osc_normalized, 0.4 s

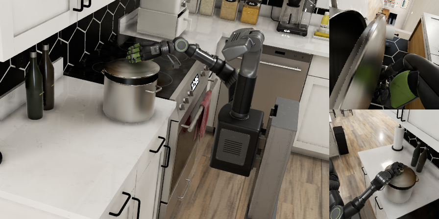R 561 -273 262, 87 -15 -47, 26 95 19, 25, tips 17 31 112, 25 69 114, 7 75 116, -12 69 111, -28 70 99. Camera -30 1430 996, 21 -85 -47, -95 -30 11

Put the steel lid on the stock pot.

[0.001, -0.004, -0.048, -0.025, -0.078, 0.001, 0.76, 0.000, 0.000, 0.000, 0.000, 0.000, 0.000, 0.000, 0.000, 0.000, 0.000, 0.000, 0.000, 0.000, 0.000, 0.000]
